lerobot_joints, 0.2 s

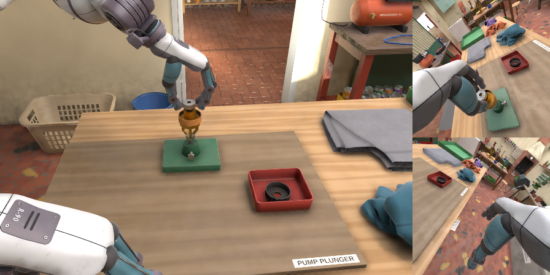R joints 114 55 -55 125 -116 98 -120, 684 -201 217, 0 0 -100, 100 0 0, 119, tips 21 -14 152, 30 130 154, 6 130 155. L joints 159 56 -118 108 74 -68 68, 794 298 188, 0 -1 -100, -98 -22 1, 35, tips 21 -30 153, 34 -86 154, 9 -86 155. Torso joints 285. Camera 812 -402 581, 3 81 -58, 100 -3 0
{"right_j1.pos": 114.0, "right_j2.pos": 54.6, "right_j3.pos": -54.9, "right_j4.pos": 124.5, "right_j5.pos": -115.9, "right_j6.pos": 98.3, "right_j7.pos": -120.5, "right_grip.pos": 100, "right_thumb_x.pos": 21.3, "right_thumb_y.pos": -13.6, "right_thumb_z.pos": 151.9, "right_index_x.pos": 30.0, "right_index_y.pos": 129.6, "right_index_z.pos": 153.6, "right_middle_x.pos": 5.7, "right_middle_y.pos": 130.3, "right_middle_z.pos": 154.5, "left_j1.pos": 159.2, "left_j2.pos": 56.5, "left_j3.pos": -117.9, "left_j4.pos": 108.3, "left_j5.pos": 73.7, "left_j6.pos": -67.9, "left_j7.pos": 67.6, "left_grip.pos": 30, "left_thumb_x.pos": 21.1, "left_thumb_y.pos": -30.1, "left_thumb_z.pos": 153.1, "left_index_x.pos": 33.8, "left_index_y.pos": -85.8, "left_index_z.pos": 154.4, "left_middle_x.pos": 8.9, "left_middle_y.pos": -86.1, "left_middle_z.pos": 154.6, "t1.pos": 284.6}

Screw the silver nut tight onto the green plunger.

{"right_j1.pos": 113.9, "right_j2.pos": 54.7, "right_j3.pos": -54.9, "right_j4.pos": 124.5, "right_j5.pos": -115.9, "right_j6.pos": 98.2, "right_j7.pos": -120.5, "right_grip.pos": 100, "right_thumb_x.pos": 21.2, "right_thumb_y.pos": -13.5, "right_thumb_z.pos": 151.9, "right_index_x.pos": 30.0, "right_index_y.pos": 129.5, "right_index_z.pos": 153.6, "right_middle_x.pos": 5.7, "right_middle_y.pos": 130.2, "right_middle_z.pos": 154.5, "left_j1.pos": 151.2, "left_j2.pos": 51.7, "left_j3.pos": -108.3, "left_j4.pos": 106.7, "left_j5.pos": 68.5, "left_j6.pos": -89.4, "left_j7.pos": 93.0, "left_grip.pos": 30, "left_thumb_x.pos": 21.3, "left_thumb_y.pos": -29.9, "left_thumb_z.pos": 153.2, "left_index_x.pos": 33.8, "left_index_y.pos": -85.8, "left_index_z.pos": 154.4, "left_middle_x.pos": 8.9, "left_middle_y.pos": -85.7, "left_middle_z.pos": 154.5, "t1.pos": 284.9}
